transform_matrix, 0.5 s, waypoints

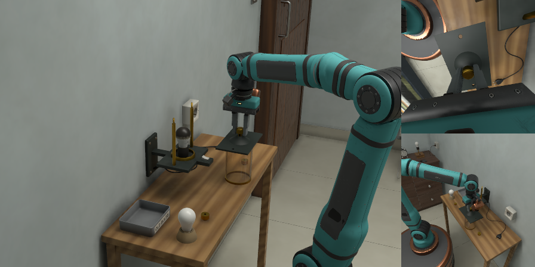R 316 -336 921, 0 0 -100, 95 -31 0, 25. Camera 335 1326 1662, 6 -91 -41, -100 -7 1
matrix: 0.311 0.950 0.000 0.316 0.950 -0.311 -0.003 -0.336 -0.002 0.001 -1.000 0.921; gripper: 0.025

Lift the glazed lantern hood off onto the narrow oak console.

matrix: 0.303 0.953 0.004 0.316 0.953 -0.303 0.001 -0.336 0.002 0.003 -1.000 0.920; gripper: 0.045
